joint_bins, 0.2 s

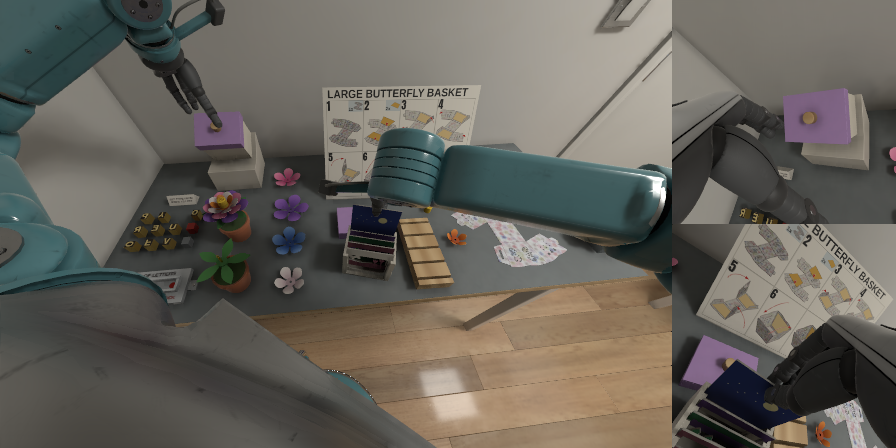R joints 100 -1 -91 102 -130 87 -89, 454 119 171, 5 4 -100, 97 24 6, 0, tips 16 39 125, 21 51 126, 4 53 124. L joints 81 87 -46 118 64 -113 97, 409 508 285, 12 -9 -99, -22 -97 6, 96, tips 15 12 123, 21 -106 124, 4 -106 125. Torso joints 264. Base. Camera 150 38 511, 52 31 -79, 51 -86 0

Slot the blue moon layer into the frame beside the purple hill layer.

120 128 118 127 118 122 133 0 128 128 128 128 128 128 128 128 128 128 128 128 128 128 128 128 255 128 128 128 128 128 128 128 128 128 128 128 128 128
